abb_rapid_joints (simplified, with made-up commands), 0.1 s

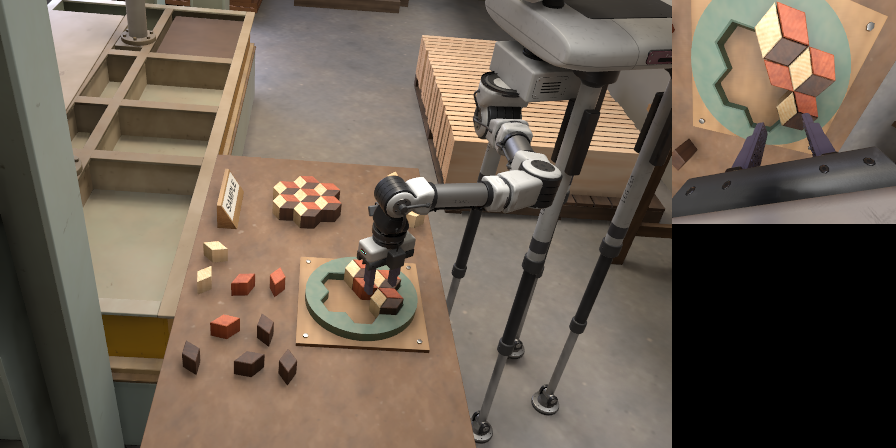R joints -80 95 85 77 87 97 79, 690 401 97, 0 0 -100, -97 -24 0, 50. Torso joints 616. Base. Camera 1153 1353 1020, -28 -76 -59, -96 28 9
MoveAbsJ [-80.1,94.6,84.6,76.8,86.8,96.6,78.9], v10, fine, tool0;
g_MoveTo 49.6;
Set_torso [615.7];
Set_base [0.0,0.0,0.0];

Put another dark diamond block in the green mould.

MoveAbsJ [-80.1,94.6,84.6,76.7,86.8,96.6,78.9], v50, fine, tool0;
Set_base [2.4,14.3,-0.4];
